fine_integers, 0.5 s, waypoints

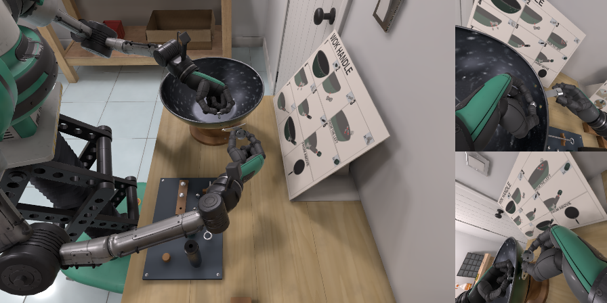R 497 -189 155, 7 100 0, 96 -7 -27, 11, tips 16 29 124, 16 64 126, 7 45 63, -10 43 56, -22 42 51. L 466 -102 149, -8 -90 -43, -96 -4 27, 0, tips 18 -35 106, 19 -56 108, 7 -45 65, -10 -42 58, -22 -42 52. Base. Camera 341 -603 646, 17 60 -78, 96 -29 -1
49680,-18918,15467,-13712,-9666,-10579,1056,1576,2887,12446,1552,6394,12550,672,4491,6296,-1049,4281,5581,-2194,4179,5098,46594,-10158,14903,16276,-13182,7393,6,1786,-3543,10610,1887,-5640,10771,674,-4457,6452,-1037,-4211,5756,-2159,-4154,5231,0,0,0

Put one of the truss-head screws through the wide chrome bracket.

49576,-18322,15090,-13724,-9675,-10568,0,1940,6580,10756,2237,2750,10698,670,4497,6295,-1071,4308,5537,-2125,4093,5179,46585,-10160,14912,16274,-13182,7395,51,1841,-3823,10475,1894,-5318,10602,675,-4461,6447,-1062,-4236,5724,-2074,-4059,5303,3,18,0
